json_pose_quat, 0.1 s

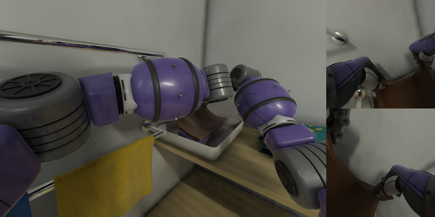R 790 -180 1259, 57 -1 -82, 67 57 47, 0, tips 15 38 127, 25 50 126, 9 51 128, -10 43 56. L 659 -61 1263, 57 -1 -82, -67 -57 -47, 0, tips 14 -39 126, 24 -52 126, 4 -50 126, -10 -43 56. Base. Head 0 15. Camera 166 0 1397, 97 0 -26, 0 -100 0
{"right": {"position": [0.790, -0.180, 1.259], "rotation": [0.267, 0.441, 0.846, 0.136], "gripper": 0.000, "thumb": [0.015, 0.038, 0.127], "index": [0.025, 0.050, 0.126], "middle": [0.009, 0.051, 0.128], "ring": [-0.010, 0.043, 0.056]}, "left": {"position": [0.659, -0.061, 1.263], "rotation": [0.135, -0.845, 0.441, -0.269], "gripper": 0.000, "thumb": [0.014, -0.039, 0.126], "index": [0.024, -0.052, 0.126], "middle": [0.004, -0.050, 0.126], "ring": [-0.010, -0.043, 0.056]}, "base": [0.000, 0.000, 0.000], "head": [0.001, 0.262]}

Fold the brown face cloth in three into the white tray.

{"right": {"position": [0.793, -0.177, 1.255], "rotation": [0.267, 0.442, 0.845, 0.139], "thumb": [0.017, 0.065, 0.117], "index": [0.021, 0.039, 0.122], "middle": [0.005, 0.038, 0.121], "ring": [-0.010, 0.042, 0.056]}, "left": {"position": [0.661, -0.059, 1.260], "rotation": [0.136, -0.846, 0.441, -0.268], "thumb": [0.017, -0.062, 0.117], "index": [0.021, -0.043, 0.122], "middle": [0.005, -0.040, 0.121], "ring": [-0.010, -0.042, 0.056]}, "head": [0.001, 0.264]}
